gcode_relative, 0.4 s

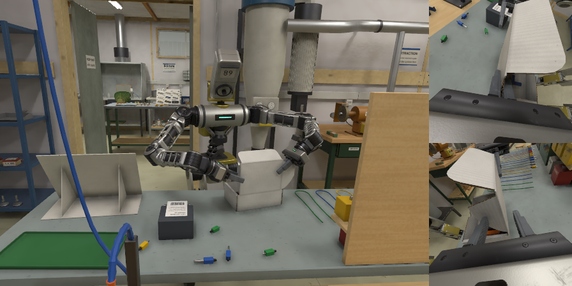R 515 -104 155, 0 91 -42, 100 0 0, 54. L 526 83 168, -1 -78 -62, -100 1 1, 3. Base. Camera 1406 -538 550, -91 34 -25, 34 94 2

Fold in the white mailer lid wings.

T1 G91 G1 X7.4 Y30.1 Z0.0 A-0.1 B0.0 C-0.3 S14.0
T2 G91 G1 X0.0 Y0.0 Z0.0 A0.0 B0.0 C0.0 S1.1
